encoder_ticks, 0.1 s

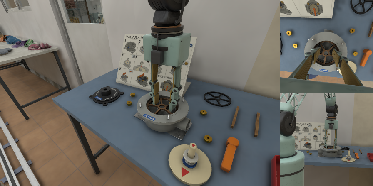R joints 25 39 116 0 25 -24, 652 -286 92, 0 0 -100, 0 -100 0, 58. Torso joints 157. Base. Camera 276 -490 406, 64 55 -54, 62 -78 -6
2328,2496,3367,2042,2329,1770,58,157,0,0,2048

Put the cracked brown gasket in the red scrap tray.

2328,2496,3367,2042,2329,1770,40,157,0,0,2048
